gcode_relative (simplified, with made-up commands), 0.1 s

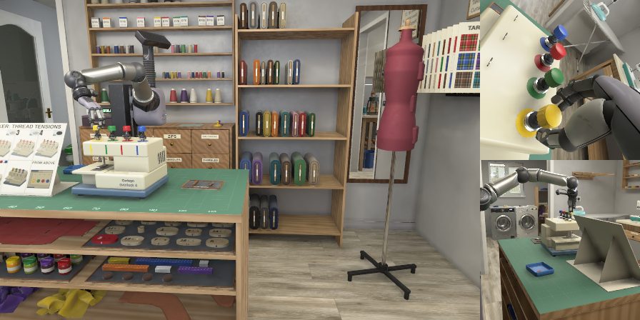R 72 -687 261, 0 0 -100, 88 -48 0, 36, tips 13 15 104, 20 63 105, 5 64 105, -8 34 55. Base. Camera 722 -1871 388, -7 98 -21, 100 8 0

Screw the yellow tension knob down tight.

G91 G1 X0.0 Y0.0 Z0.0 A0.0 B0.0 C6.2 S25.8
M100 (middle) 0.0 -1.0 0.0
